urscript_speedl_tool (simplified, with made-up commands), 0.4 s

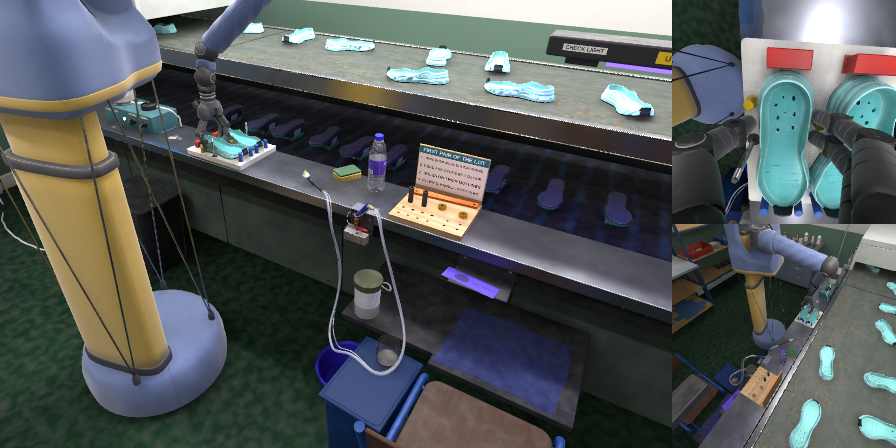R -502 751 1760, -1 100 0, 53 0 85, 71, tips 0 -49 176, 15 46 178, -15 44 177. Base. Camera 1562, 0 55 83, 100 -1 0

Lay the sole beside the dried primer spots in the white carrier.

speedl(in_tool([0.000, 0.000, -0.039, 0.00, 0.00, 0.00]), a=5)
rq_move(126)
set_thumb([0.000, 0.000, 0.000])
set_index([0.000, 0.006, 0.000])
set_middle([0.000, 0.005, 0.000])
set_base([0.000, 0.000, 0.000])
